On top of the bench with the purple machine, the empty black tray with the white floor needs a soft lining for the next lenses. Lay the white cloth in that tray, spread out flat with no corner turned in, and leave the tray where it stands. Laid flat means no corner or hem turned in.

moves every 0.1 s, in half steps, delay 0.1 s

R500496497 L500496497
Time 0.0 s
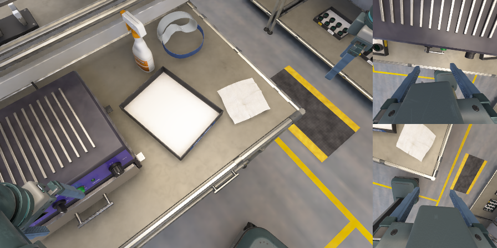C568 R600626343500600500565500576080e606563318 L435626250500600500565501576080e455563234

L506496501
R496496498500498503497 L513496507503502500497
R493496498501494507500 L528496516507504502500
R489496499500492510497 L540496525509504505497
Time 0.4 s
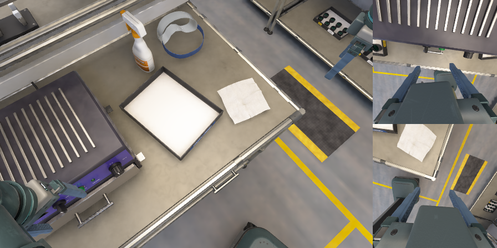C568 R599626343499600500564501577077e606563318 L437626251499600501565500576077e456563235

R486494498500490513500 L557494537512506506500
R480494498501486517496 L570494547515508506496
R478492497502484519500 L578492556516510508500
R475490497502484519497 L584490559517510509497
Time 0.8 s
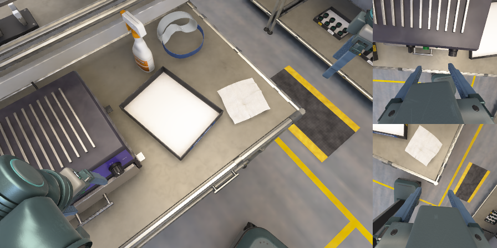C568 R595625343489599500557507582070e608563318 L449625260495599510569496572070e468563236

R476488498503484520500 L587488559519510511500
R474486500503484520496 L587488559519510511496
R475486497503484520500 L587486559517510509500
R473484498503484520497 L587484559519510508497
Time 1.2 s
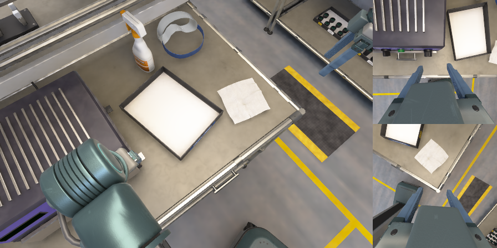C568 R590624343475597499546513588063e611563318 L467624273489597523575493566063e488563239

R475482497504484522500 L587482559519510511500
R475480497506484521496 L587482559519510511496
R475480497506486521500 L587480559519510511500
R475478497506486521496 L584478559519510511496
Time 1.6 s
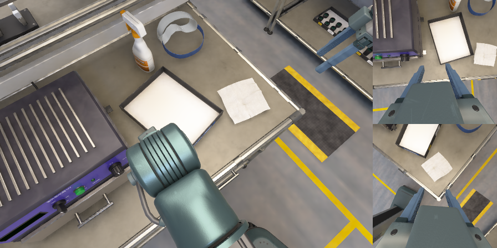C568 R584621343461592499533515593056e614563319 L485621286484592536580491560056e506563242

R475476497506486521500 L584478559517510512500
R475474497509486521497 L585476558517508512497
R475474497509486521500 L585474558517508512500
R475472497509486521496 L584474556517508512496
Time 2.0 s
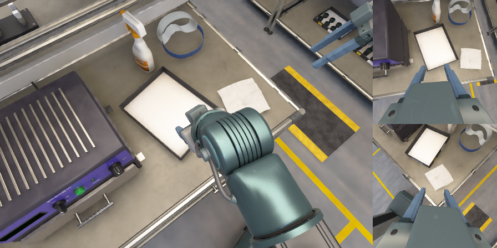C568 R579617343448585498521515597049e616563319 L503617299479585548584491553049e524563246

R475472497509486521500 L584472559517508512500
R475470497509486521497 L584470559517508512497
R475468497509488521500 L585468558517510515500
R475468497510488520497 L584468556517508515497
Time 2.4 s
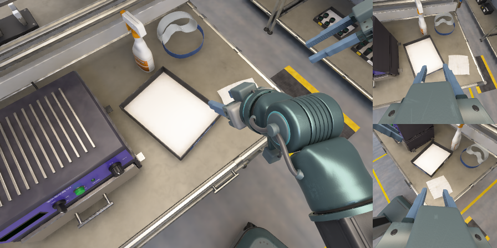C568 R574611343436577497509511599042e618563319 L520611312475577558588493547042e541563251

R475468497510488520500 L581468556515508513500
R478468497510490520500 L577468554515508513500
R480470498509492518500 L567470547514506512500
R482474496508492514497 L557474537512504509497
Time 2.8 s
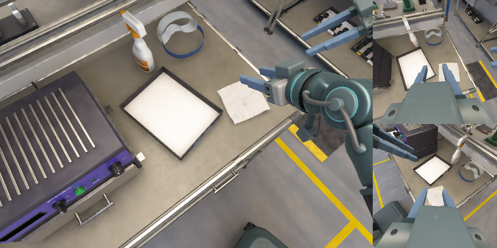C568 R569606343426568497500504600039e619563320 L537606324471568568591498542039e558563256

R486478495506494511500 L541480527508504507500
R489484496503496508500 L528484516506502505500
R495490496504498505500 L516490508
hold
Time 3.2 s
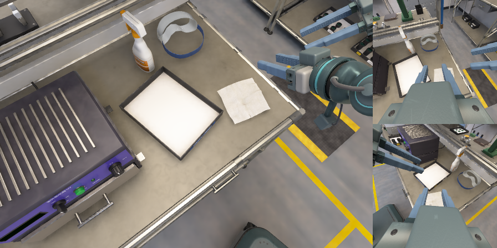C568 R566602343422562496496501600036e619563320 L545602330469562572592500540036e566563260

L500496497
R500496497
hold
L500496497500502500500
hold
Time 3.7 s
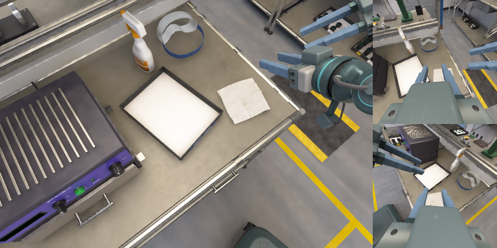C568 R566602343422562497496500600036e619563320 L545602330469562572592500540036e567563260

R501496494
hold
R501496494
hold
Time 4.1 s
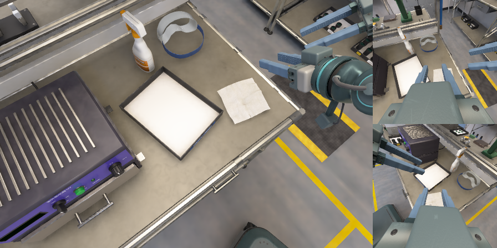C568 R566602342422562497496500600036e619563320 L545602330470562572592500539036e567563260

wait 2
R500500497 L499500496
R499506496e500512500 L499508496e503512500
R499516496e500520500 L500516497e503520500
R500524497e500528500 L500524497e503528500
R500532497e501536502 L500532497e503536500
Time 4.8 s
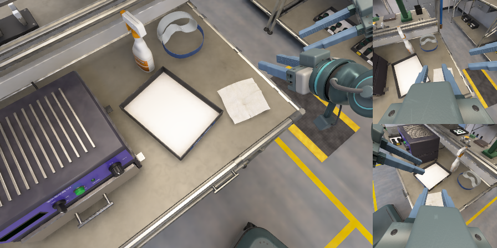C568 R566605342422562497496500600036e619566319 L545605330470562572592500539036e567566260

R500540497e500542500 L500542497e501542502
R500548497e497546500 L500548497e501546504
R500556497e496546501 L500556497e499546506
R500552497e497546500 L499552496e501546504
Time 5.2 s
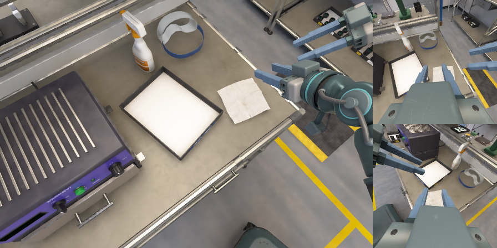C568 R566613342422562497496500600036e619573319 L545613330470563572592500539036e567573260

R499550496e500546500 L499550496e501546502
R502550496e500546500 L500550497e501546502
R502548496e500546500 L500548497e502546503
R500546497e501546502 L500548497e503546500
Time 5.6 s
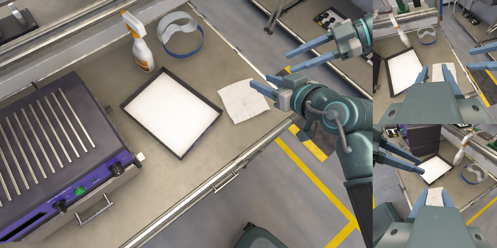C568 R566624342423564497496500600036e618583319 L545624330470564571592500539036e567583261

R500546497e500546500 L502546496e503546500
R500548497e500546500 L500548497e501546502
R500548497e500546500 L500548497e501546502
R500548497e498546501 L500548497e501546502
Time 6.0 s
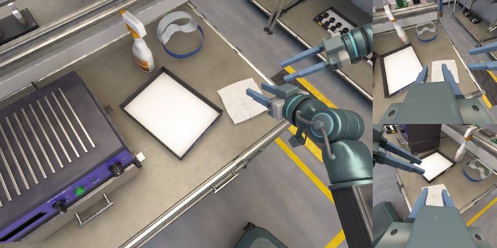C568 R566633342423563497496500600036e618593319 L546633330470564571592500539036e567593260

R500548497e500546500 L500548497e501546502
R500548497e500546500 L500548497e501546502
R500548497e500546500 L499548496e501546502
R499548496e500546500 L499548496e501546502
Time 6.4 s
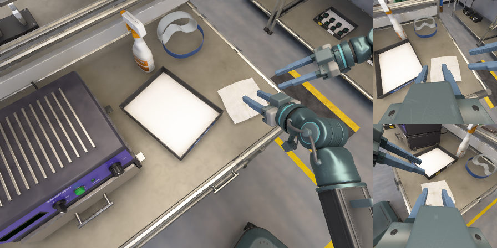C568 R566643342423563497496500600036e618603319 L546644330470564571592500539036e567603261

R499550496e498546501 L500550497e500546503
R500548497e498546501 L500548497e502546503
R500548497e498546501 L500550497e501546502
R500546497e501546502 L500546497e501546502
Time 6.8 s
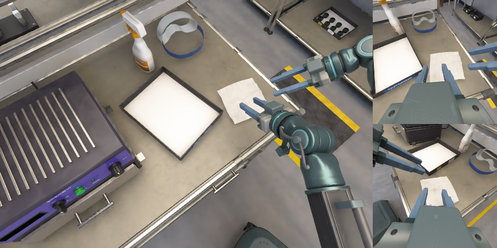C568 R566654342423564497496500600036e618613319 L545654330470564571592500539036e567613260

R500548497e498546501 L500548497e501546502
R500548497e501546502 L500548497e501546502
R500548497e498546501 L500550497e501546502
R500548497e500546500 L500548497e501546502
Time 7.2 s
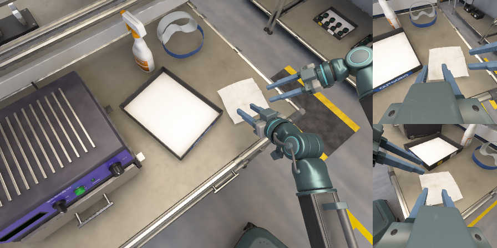C568 R566663342423563497496500600036e618623319 L545664330470564571592500539036e567623260

R500546497e501546502 L500546497e501546502
R500542497e503546500 L500542497e502546499
R500534497e506544501 L500534497e503544498
R500524497e504532502 L500524497e503532498
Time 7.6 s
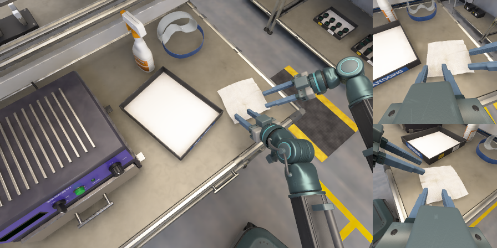C568 R566673342422563497496500600036e618633319 L545673330470563571592500539036e567633260

R500512497e501518502 L500512497e503518500
R500502497e501508502 L500504497e501506502
hold
hold
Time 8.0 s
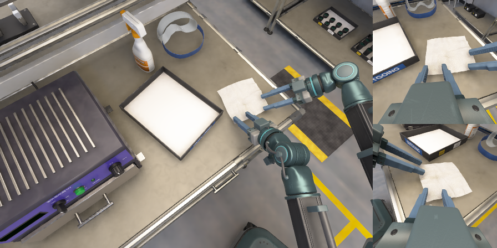C568 R566677342422562497496500600036e619638319 L546677330470562572592500539036e567638260

hold
R499500498499500498500 L499498498
R499504498499502496500 L500502497497500500500
R497506500501500494500 L500506497494500499500
R499506498501500494500 L500506497494500499500
